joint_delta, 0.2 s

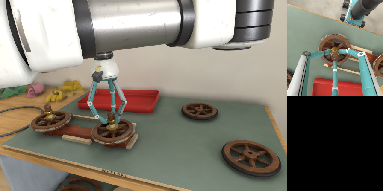R joints 94 56 -94 118 -90 87 165, 411 -179 106, 0 0 -100, 23 97 0, 28, tips 0 -20 199, 17 10 199, -18 11 199. Torso joints 367. Base. Camera -73 -492 415, 86 34 -38, 35 -94 -6

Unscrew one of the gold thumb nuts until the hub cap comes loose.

R498499502498500501424498t500499500i501501500m503499500 B500500500
